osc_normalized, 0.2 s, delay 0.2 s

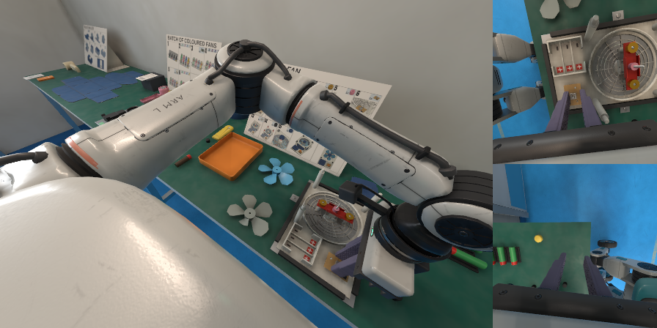R 316 -333 138, 0 0 -100, -99 14 0, 40. L 332 -63 37, 0 7 -100, 100 1 0, 23. Base. Head 37 46. Camera 135 48 444, 56 41 -72, 60 -80 0

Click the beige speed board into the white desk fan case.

[0.000, 0.000, 0.000, 0.000, 0.000, 0.000, 0.38, 0.003, 0.010, 0.122, 0.000, 0.000, 0.000, 0.63, 0.000, 0.000, 0.000, 0.000, 0.000]
